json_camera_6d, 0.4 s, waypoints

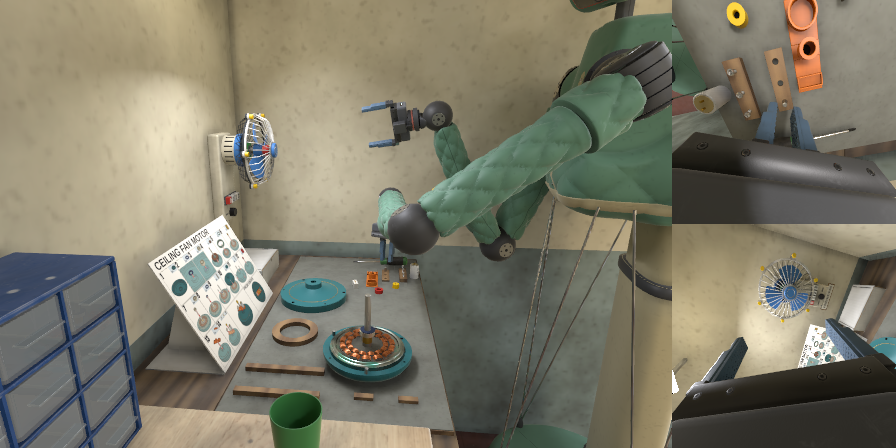R 104 -300 1266, -97 11 23, 23 77 60, 110. L 181 121 1453, -5 98 19, -85 -14 51, 20. Base. Camera 1403, 0 -96 -27
{"right": {"position": [0.104, -0.300, 1.266], "rotation": [0.111, -0.634, 0.765, 0.230, 0.765, 0.601], "gripper": 0.110}, "left": {"position": [0.181, 0.121, 1.453], "rotation": [-0.525, 0.135, -0.840, -0.850, -0.138, 0.509], "gripper": 0.020}, "base": [0.000, 0.000, 0.000]}

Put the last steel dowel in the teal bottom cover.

{"right": {"position": [0.103, -0.300, 1.266], "rotation": [0.110, -0.635, 0.765, 0.231, 0.765, 0.602], "gripper": 0.110}, "left": {"position": [0.183, 0.120, 1.458], "rotation": [-0.541, 0.134, -0.830, -0.840, -0.142, 0.524], "gripper": 0.020}, "base": [0.000, 0.000, 0.000]}
